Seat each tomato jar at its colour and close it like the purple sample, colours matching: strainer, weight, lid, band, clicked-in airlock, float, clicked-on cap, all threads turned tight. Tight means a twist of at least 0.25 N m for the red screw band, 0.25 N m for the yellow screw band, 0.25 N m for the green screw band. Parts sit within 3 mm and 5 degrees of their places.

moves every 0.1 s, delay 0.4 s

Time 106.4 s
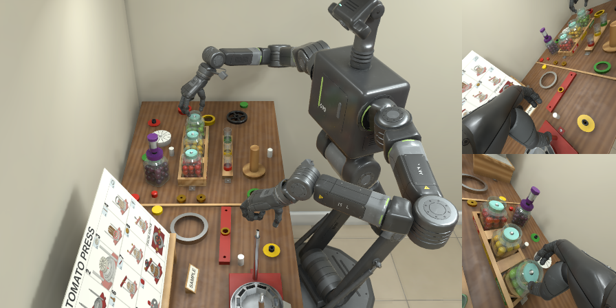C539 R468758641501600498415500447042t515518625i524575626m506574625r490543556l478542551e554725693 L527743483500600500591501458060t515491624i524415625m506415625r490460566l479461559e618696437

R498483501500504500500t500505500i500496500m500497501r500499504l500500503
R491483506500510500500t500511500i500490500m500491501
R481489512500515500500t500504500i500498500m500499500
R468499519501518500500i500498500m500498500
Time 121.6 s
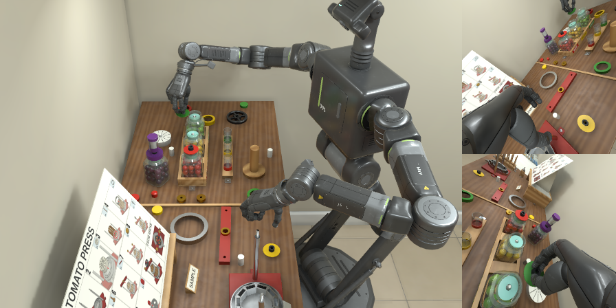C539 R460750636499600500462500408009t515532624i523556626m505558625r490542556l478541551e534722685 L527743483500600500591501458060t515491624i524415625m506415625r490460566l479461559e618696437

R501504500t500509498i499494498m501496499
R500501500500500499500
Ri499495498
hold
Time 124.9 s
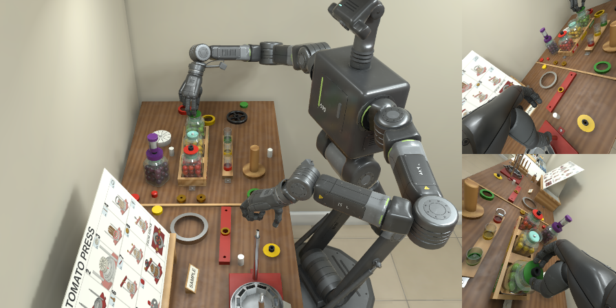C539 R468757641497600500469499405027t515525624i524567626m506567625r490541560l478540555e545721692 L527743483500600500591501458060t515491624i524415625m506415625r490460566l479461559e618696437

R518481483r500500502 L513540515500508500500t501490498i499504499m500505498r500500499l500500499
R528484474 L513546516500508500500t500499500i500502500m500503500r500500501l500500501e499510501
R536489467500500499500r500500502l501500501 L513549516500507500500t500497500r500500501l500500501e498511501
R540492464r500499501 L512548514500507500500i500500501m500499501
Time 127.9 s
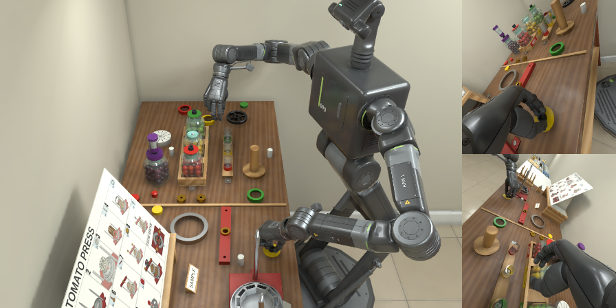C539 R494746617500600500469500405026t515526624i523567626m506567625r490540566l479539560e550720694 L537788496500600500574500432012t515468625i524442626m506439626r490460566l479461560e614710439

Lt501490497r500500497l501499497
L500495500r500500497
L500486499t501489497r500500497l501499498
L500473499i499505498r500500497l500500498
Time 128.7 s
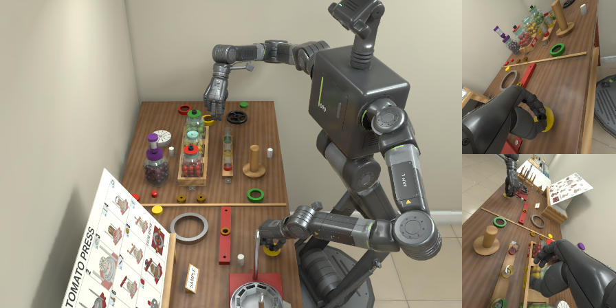C539 R494746617500600500469500405026t515526624i523567626m506567625r490540566l479539560e550720694 L537786496500600500574500432011t515466624i523442626m507439625r490460560l479460555e614710439

L500450500t502487496m500506497r499499499
L500457500i499507497m500507496l500499499
L500466500t502486495r500498499
L500478499m500507497
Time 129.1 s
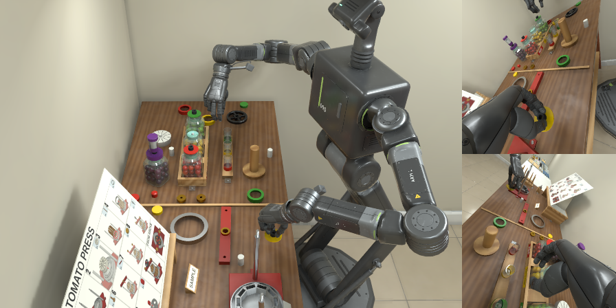C539 R494746617500600500469500405026t515526624i523567626m506567625r490540566l479539560e550720694 L537770496500600500574500432010t515466624i523442626m506439625r490459557l479459552e618704438

hold
hold
hold
hold
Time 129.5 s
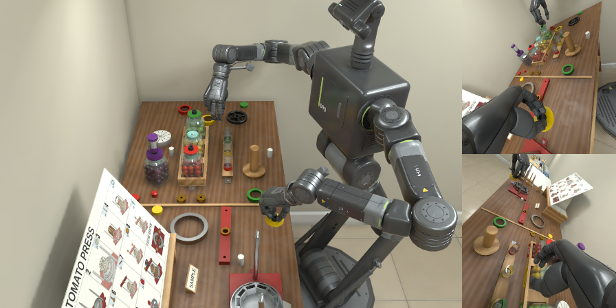C539 R494746617500600500469500405026t515526624i523567626m506567625r490540566l479539560e550720694 L537753496500600500574500432010t515466624i524443625m506439625r490458556l478458551e619698437

hold
B501501497
B504505486
B508511471
L499500498 B512516456
R499499496 B516521444
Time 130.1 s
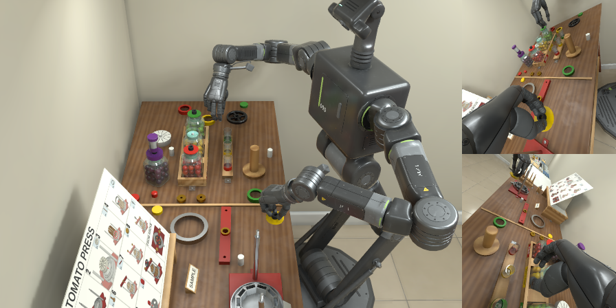C539 R494746617500600500469500405026t515526624i523567626m506567625r490540566l479539560e550720694 L537751495500600500574500432010t515466624i524443625m506439625r490457556l478458551e619697437

B519524434
B522527427
B523527423
B522527425
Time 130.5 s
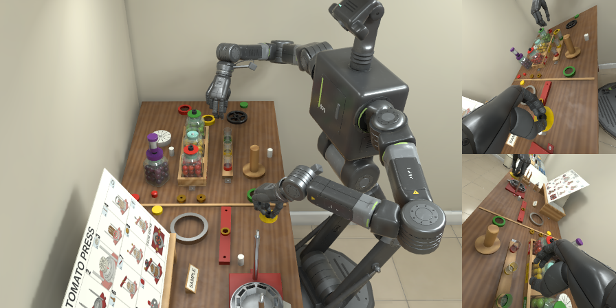C539 R496746621500600500464500407026t515526624i523567626m506567625r490540566l479539560e557720693 L533750497500600499570500428010t515466624i524443625m506439625r490457556l478458551e608697431

B521526427
B519523435
B516520444
B512516456
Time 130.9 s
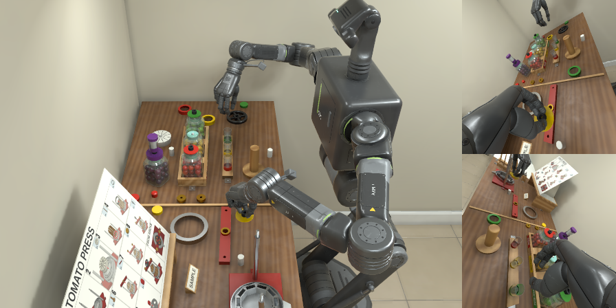C539 R504746627500600500445500417026t515526624i523567626m506567625r490540566l479539560e578720686 L512751498500600500553500415010t515466624i524443625m506439625r490457556l478458551e575697420

B508511471
B504504487
hold
hold
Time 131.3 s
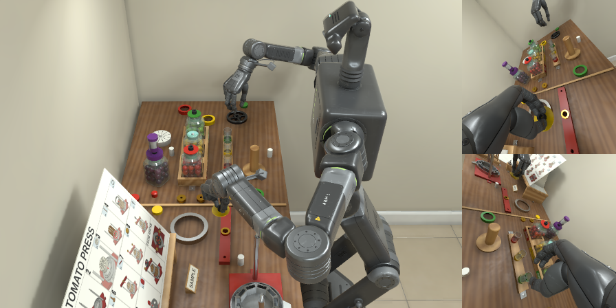C539 R511746632500600500430500429026t515526624i523567626m506567625r490540566l479539560e596720676 L495751504500600500535500406010t515466624i524443625m506439625r490457556l478458551e543697415

hold
hold
hold
L498494505500498500500
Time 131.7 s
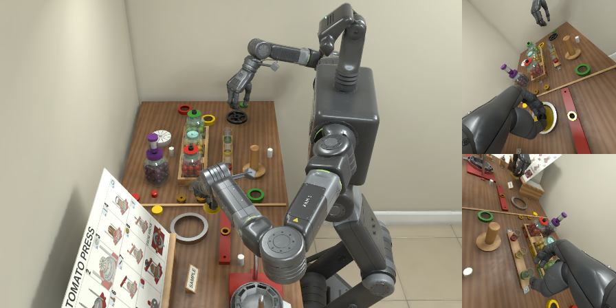C539 R514746634500600500426500433026t515526624i523567626m506567625r490540566l479539560e600720673 L491751506500600500530500405010t515466624i524443625m506439625r490457556l478458551e533697415

L496488515500496500500
L493484531500495500500
L490485544500495500500
L489488553500495500500
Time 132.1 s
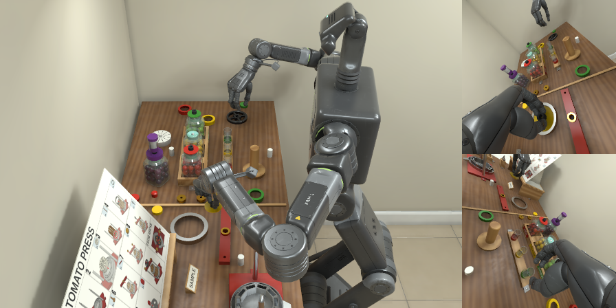C539 R514746634500600500426500433026t515526624i523567626m506567625r490540566l479539560e600720673 L491750507500600500530500405010t515466624i524443625m506439625r490457556l478458551e533697415

L488491557500495500500
L488493558500496500500e454503548
L487494558501496500500
L488496558501496501500
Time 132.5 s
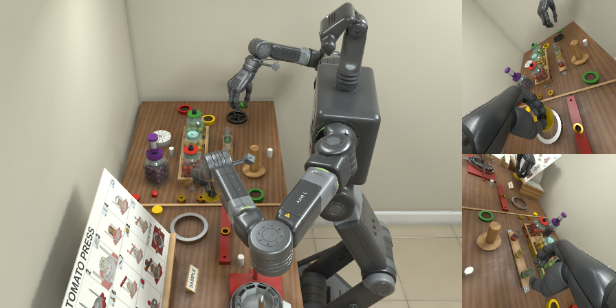C539 R514746634500600500426500433026t515526624i523567626m506567625r490540566l479539560e600720673 L489746517500600500536500407010t515466624i524443625m506439625r490457556l478458551e524699421

L488497558500496501500
L488499558500497501500
L488500559500497500500
L489501557501497500500e483499557
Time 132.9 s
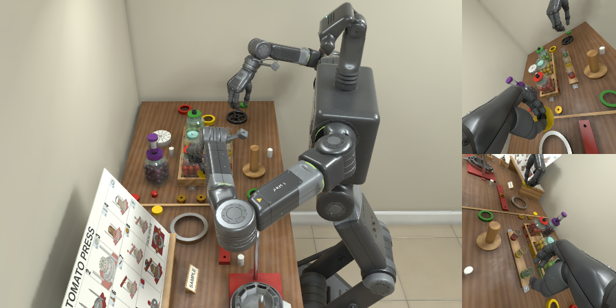C539 R514746634500600500426500433026t515526624i523567626m506567625r490540566l479539560e600720673 L484743540501600500541499409010t515466624i524443625m506439625r490457556l478458551e505700440

L488501557501497501500t501487496i499506498
L488503557501496501500
L488505557500496501500
L488507557500496501500
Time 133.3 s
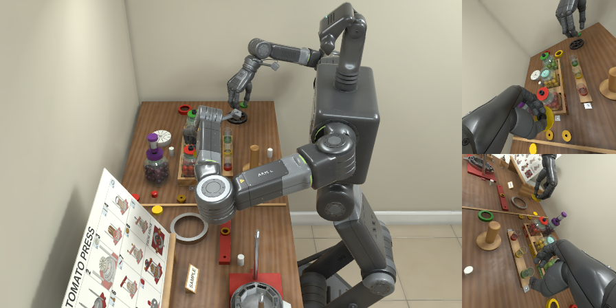C539 R514746634500600500426500433026t515526624i523567626m506567625r490540566l479539560e600720673 L479743563501600499546499411010t515466624i524443625m506439625r490457556l478458551e494702463

L488508556501496501500
L489511552501495500500e509503555
L490514547501494500500e512503551
L493515532501495501500e510503538
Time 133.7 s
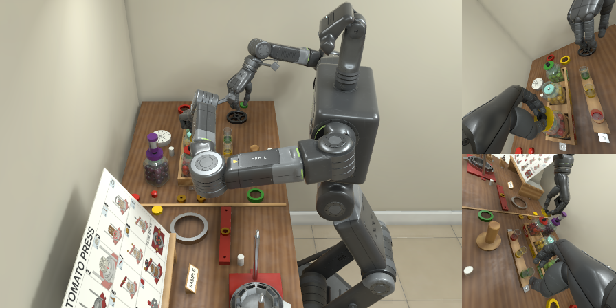C539 R514746634500600500426500433026t515526624i523567626m506567625r490540566l479539560e600720673 L475743583501600500549500413010t515466624i524443625m506439625r490457556l478458551e490702486

L496515518501496501500
L498510504500497501500
hold
L500500498
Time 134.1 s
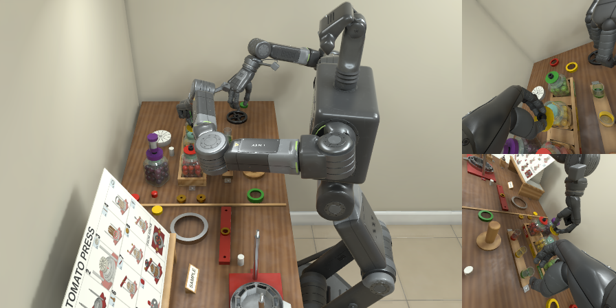C539 R514746634500600500426500433026t515526624i523567626m506567625r490540566l479539560e600720673 L470748607501600500555499417010t515466624i524443625m506439625r490457556l478458551e493703508

hold
hold
hold
hold
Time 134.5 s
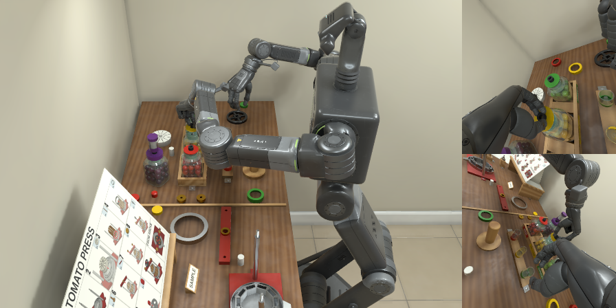C539 R514746634500600500426500433026t515526624i523567626m506567625r490540566l479539560e600720673 L469753612500600500559499419010t515466624i524443625m506439625r490457556l478458551e495704514

hold
hold
L502498497
hold
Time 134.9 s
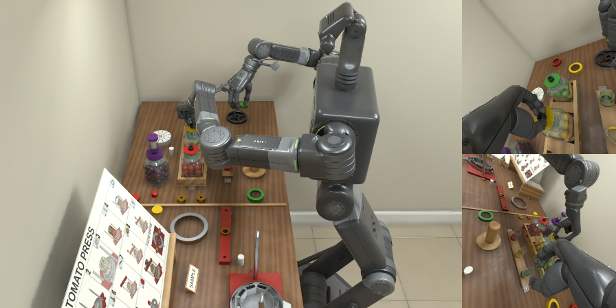C539 R514746634500600500426500433026t515526624i523567626m506567625r490540566l479539560e600720673 L469753612500600500559500419010t515466624i524443625m506439625r490457556l478458551e495704514

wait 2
L500501499
L500503499
L500506499
L501507499
L501508498
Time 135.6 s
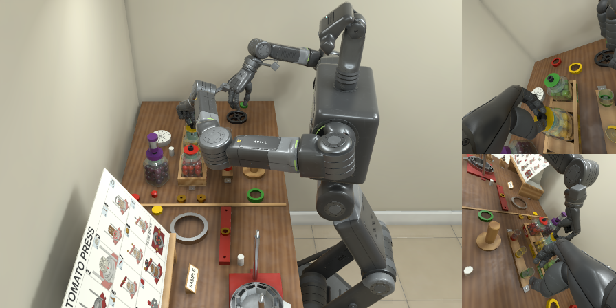C539 R514746634500600500426500433026t515526624i523567626m506567625r490540566l479539560e600720673 L469753612500600500559500419010t515466624i524443625m506439625r490457556l478458551e495704513

L501506498t501490497i499504499m499506498
Lt500497499i500501499m500502499
Lt500501500i500499500m500499500
Lt500501500i500499500
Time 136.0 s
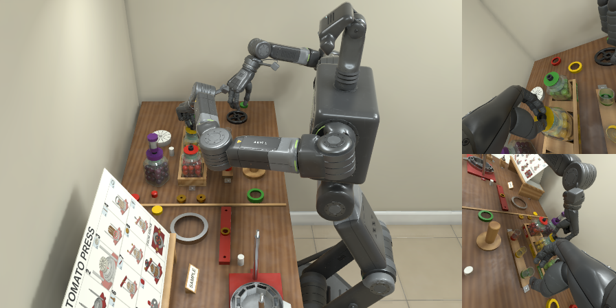C539 R514746634500600500426500433026t515526624i523567626m506567625r490540566l479539560e600720673 L469755612500600500559500419010t515466624i524443625m506439625r490457556l478458551e495706514

Lt500502500i500498500m500498500
Lt500502500i500498500m500498500
Lt500506500i500493500m500494500r500501501l500501501
Lm500495500r500501502
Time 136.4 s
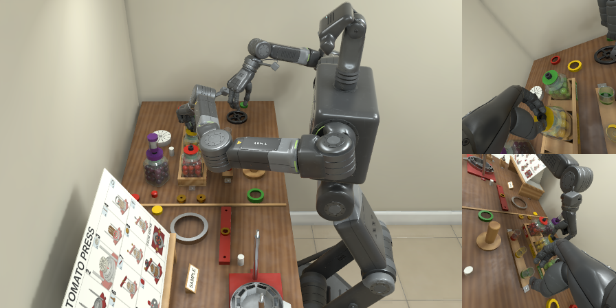C539 R514746634500600500426500433026t515526624i523567626m506567625r490540566l479539560e600720673 L469757612500600500559500419013t515467624i525441625m506438625r490457556l478458551e496707513

Li499495500m500498500r500502506l500501504
R500497500500501500500t500496500i500504500m500504500 L501496499r500501504l501503505
R497493503500503500500t500491500i500509500m500509500 L501487499l501502506
R492491508500504500500t500486500i500514500m500514500 L500476497r500500502
R485496517500505500500t500483500i500516500m500516500 L499466492501497500500l500499503e494476495
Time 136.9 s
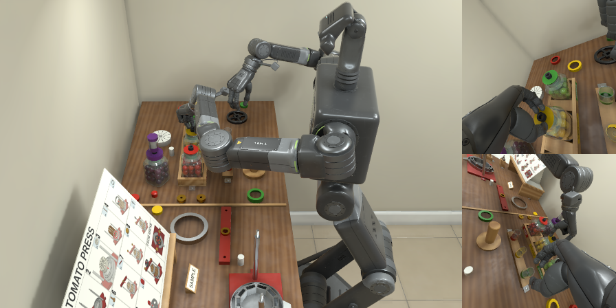C539 R514746634500600500426500433026t515526624i523567626m506567625r490540566l479539560e600720673 L469757612500600500559500419025t514473624i525434625m506432625r490458557l478459552e496707513

R478504525500506500500i500512500m500512500 L498460484501495500500r500500502l500500502e491466487
R472514532501506500500 L496457472500494500500r500500502e490466477
R468522535501506500500 L495458462500494500500e491475468
R468526535501505501500e480513496 L493460456500495500500r499500502e492479463
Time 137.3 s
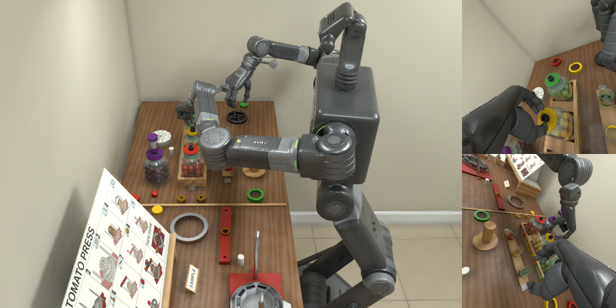C539 R512744637500600500424500435049t515515625i523579626m506579626r490540566l479539560e599719674 L469751611500600500559500419026t514474624i524433625m506433625r490459562l479461558e495705513

R469530534500505501500 L493464453500495500500
R471534533500505501500 L493467450499496499500r500500502
R472532532501505501500 L494466451500496499500r500501501
R473536531501504501500 L492468449500497500500
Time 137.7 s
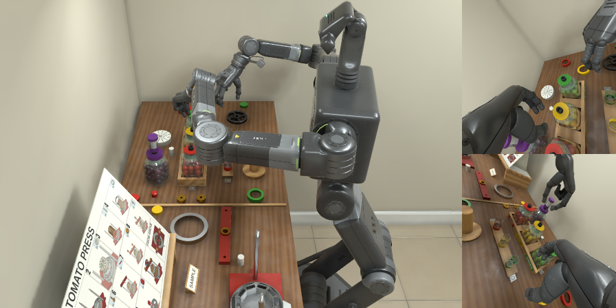C539 R501750650501600500419501442068t515505624i523588626m506588625r490540566l479539560e594717675 L467735601500600501565501424026t514474624i524433625m506433625r490459564l478461559e491693504

R475538529501504500500 L492471449500497500500
R478539525501505500500 L492473447499497500500
R482536521501506501500 L492474447499497499500
R488529513501505501500 L492474447500497499500
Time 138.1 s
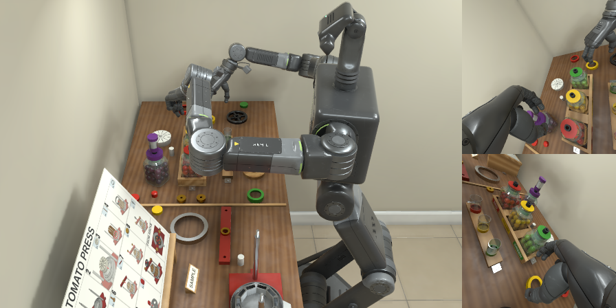C539 R490762661500600500416500446068t515505624i523588626m506588625r490540566l479539560e585725672 L464724584500600500569500428026t514474624i524433625m506433625r490459566l478461560e490687488

R494520507500504501500 L493475447500497500500
R498510502 L493476446500497500500
R500503500 L492477445499496500500
R501500499 L491479445
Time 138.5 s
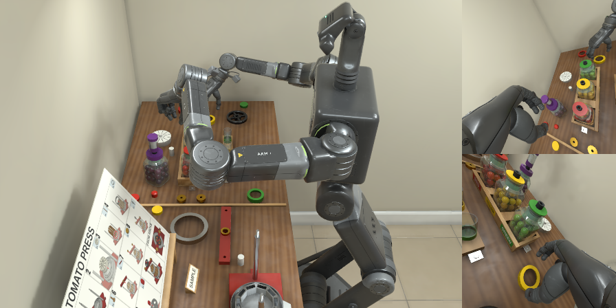C539 R481777672501600500412500452068t515505624i523588626m506588625r490540566l479539560e575732667 L461713564500600500572500431026t514474624i524433625m506433625r490460566l478461560e492683471

L491480444500497500500
L492481444500497500500
L492482443500496500500e521497467
L492483443500496500500e522495469
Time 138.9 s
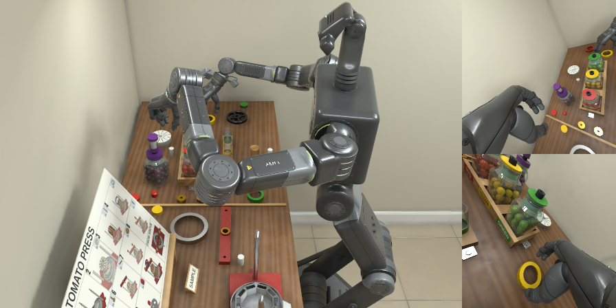C539 R479783674500600499411500455068t515505624i523588626m506588625r490540566l479539560e573734665 L458704544500600500575500434026t514474624i524433625m506433625r490460566l478461560e497682455

L491484442500496500500
L491487442500496500500
L491490443500496499500
L491493443499495500500
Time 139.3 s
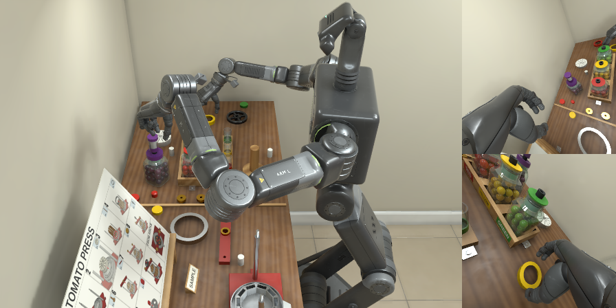C539 R479783674500600500411500455068t515505624i523588626m506588625r490540566l479539560e573734665 L454697522500600500578500437026t514474624i524433625m506433625r490460566l478461560e504681442

L492496443499495500500
L493502446500494500500
L494509454500493500500
L496515469500494500500
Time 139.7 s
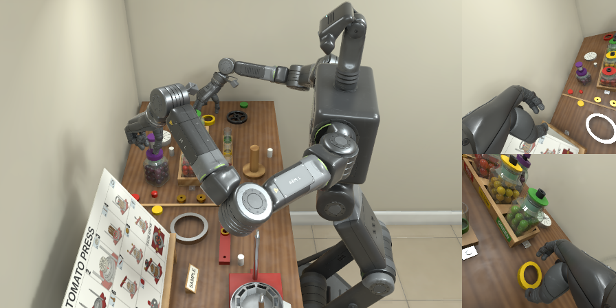C539 R479783674500600500411500455068t515505624i523588626m506588625r490540566l479539560e573734665 L450692500500600501581500442026t514474624i524433625m506433625r490460566l478461560e512681431

L498516482499495500500
L500510494
hold
hold
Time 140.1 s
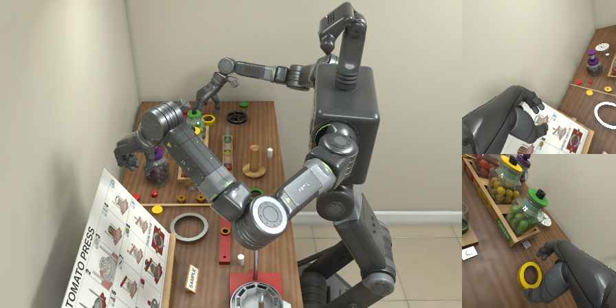C539 R479783674500600500411500455068t515505624i523588626m506588625r490540566l479539560e573734665 L447693479500600501586500448026t514474624i524433625m506433625r490460566l478461560e520683424

L501499500
hold
hold
hold
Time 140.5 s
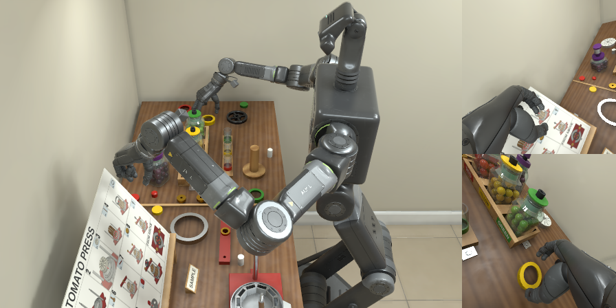C539 R479783674500600500411500455068t515505624i523588626m506588625r490540566l479539560e573734665 L446697475500600500588500452026t514474624i524433625m506433625r490460566l478461560e522685422

R502498500 L501499500
hold
hold
L502499500
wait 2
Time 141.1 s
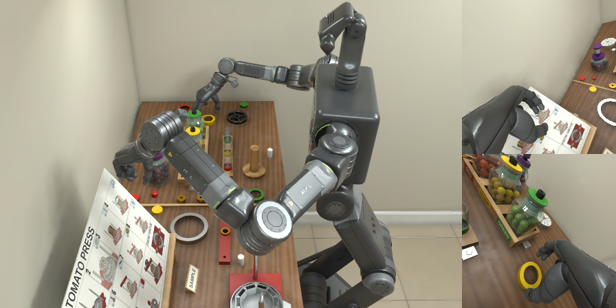C539 R479783674500600500411500455068t515505624i523588626m506588625r490540566l479539560e573734665 L446697475500600500588500452026t514474624i524433625m506433625r490460566l478461560e522685422

R501504500
R502510501t500501500m500499500
R502516501t500505500i500496500m500495500
R501516501
R501513500t500505500m500495500
R501506500t500504500i500496500m500495500
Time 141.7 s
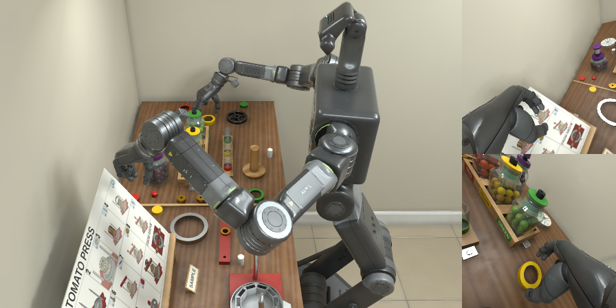C539 R479783674500600500411500455068t515505624i523588626m506588625r490540566l479539560e573734665 L446697475500600500588500452026t514474624i524433625m506433625r490460566l478461560e522685422

R501502499t500504500i500496500m500495500
Rt500499500i500496500m501500500
Ri500496500m500501500 L501499500
R501500500t500501500i500500499m500499500
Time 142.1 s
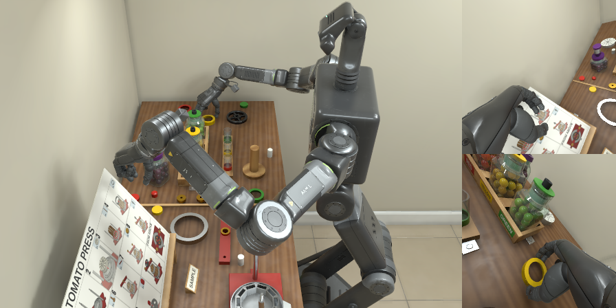C539 R480789675500600500411500455059t515510624i523584626m506583626r490540566l479539560e572736663 L446697475500600500588500452026t514474624i524433625m506433625r490460566l478461560e522685422

Rt501515498i500495499m500492498r500500499l500501499
Rt502528496i499489499m500486497r500500497l500500497
Rt502534493i499484498m500483496
R500495499r500500497l501500497
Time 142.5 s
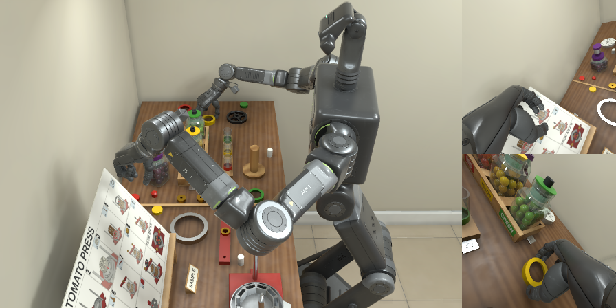C539 R480790674500600500411500455057t515510624i523581626m506582626r490540566l479539560e572736663 L446697475500600500588500452026t514474624i524433625m506433625r490460566l478461560e522685422

R500484499t502534492i499482497m499481495r500500497
R500469499r500500497l501501498
R500455500i498483497r500500497l500500498
R501448500
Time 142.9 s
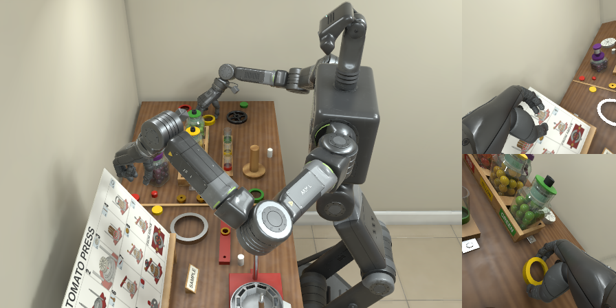C539 R480790675500600500411500455053t516513624i524580625m506580625r490540564l479539558e572736663 L446697475500600500588500452026t514474624i524433625m506433625r490460566l478461560e522685422

R501446500m500482495r500501497l500500498
R501453498500498499500
R500463495500492500500
R499474490500486500500r499501499l500501499
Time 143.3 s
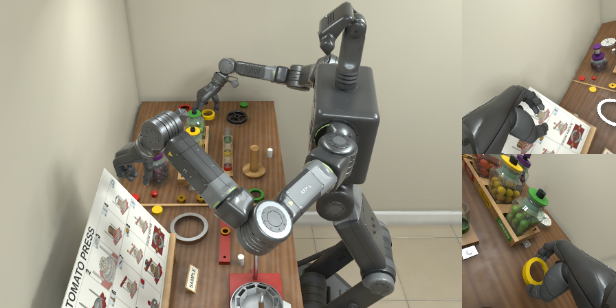C539 R479781674500600500411500455052t515513624i524579625m506580625r490540560l479540555e573733665 L446697475500600500588500452026t514474624i524433625m506433625r490460566l478461560e522685422

R497479481500482500500
R496480472500481500500
R494480462500481500500r500501499l500501499
R493481454500481500500
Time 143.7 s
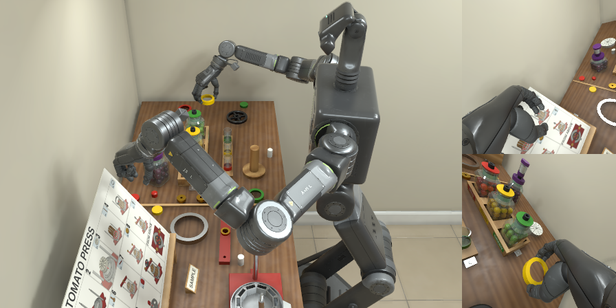C539 R479762674500600500412500452052t515513624i524579625m506580625r491541558l479540553e572727669 L446697475500600500588500452026t514474624i524433625m506433625r490460566l478461560e522685422

R492482449500481500500
R492484447500481500500
R492485445499481500500
R492488445499482500500
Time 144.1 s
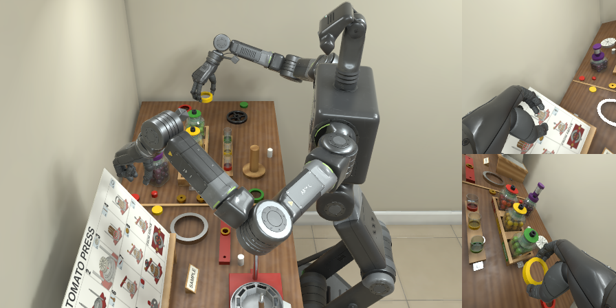C539 R478755664500600500427500432052t515513624i524579625m506580625r490541557l478541552e566725668 L446697475500600500588500452026t514474624i524433625m506433625r490460566l478461560e522685422

R492491446500482500500
R492493447500481500500
R492496450500481500500
R493500456499481500500
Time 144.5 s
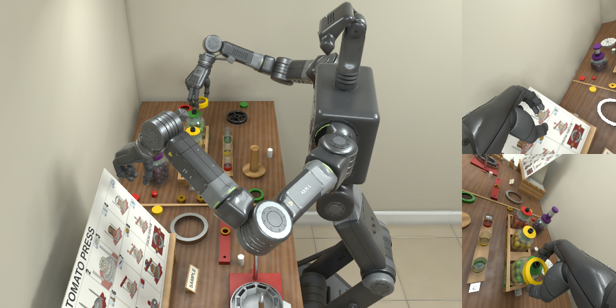C539 R474749643500600500447500415052t515513624i524579625m506580625r490542556l478541551e556726663 L446697475500600500588500452026t514474624i524433625m506433625r490460566l478461560e522685422

R495504466499481500500
R497507476499481500500
R499509486500485500500
R500508494500489500500
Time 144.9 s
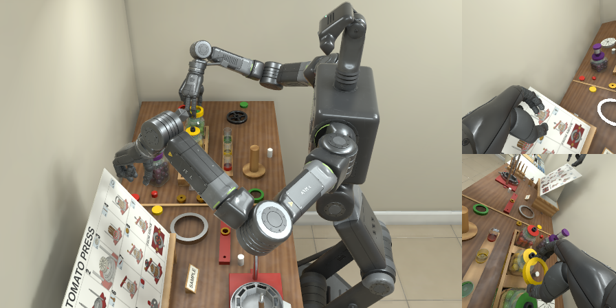C539 R471746625500600500467500406052t515513624i524579625m506580625r490542556l478541551e544727656 L446697475500600500588500452026t514474624i524433625m506433625r490460566l478461560e522685422

R501506499500494500500
hold
hold
hold
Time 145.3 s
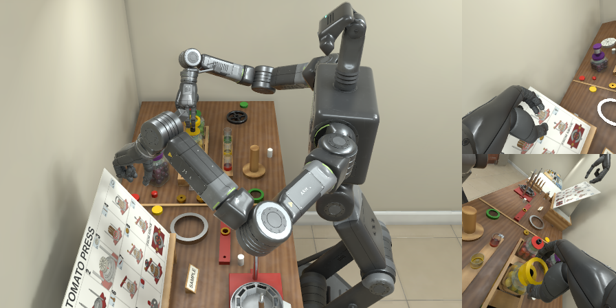C539 R468749612500600500494500400052t515513624i524579625m506580625r490542556l478541551e537727649 L446697475500600500588500452026t514474624i524433625m506433625r490460566l478461560e522685422

hold
hold
hold
R502500501
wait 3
R501501502
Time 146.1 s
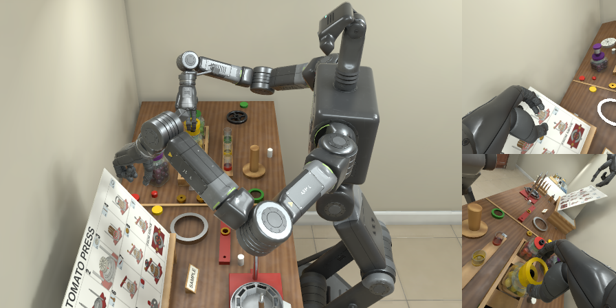C539 R468750611500600500499500400052t515513624i524579625m506580625r490542556l478541551e536727648 L446697475500600500588500452026t514474624i524433625m506433625r490460566l478461560e522685422

R502504503
R502509503
R502512501
R501514501
R501513500
